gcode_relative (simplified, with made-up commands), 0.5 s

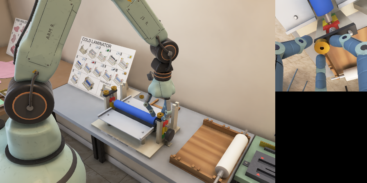R 337 -194 154, -1 0 -100, 56 -83 0, 33, tips 0 -24 147, 21 12 147, -21 12 147. Base. Camera -254 -571 644, 67 55 -49, 63 -77 0

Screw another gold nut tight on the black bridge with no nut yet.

G91 G1 X0.0 Y0.0 Z0.0 A0.1 B-0.2 C64.2 S33.1
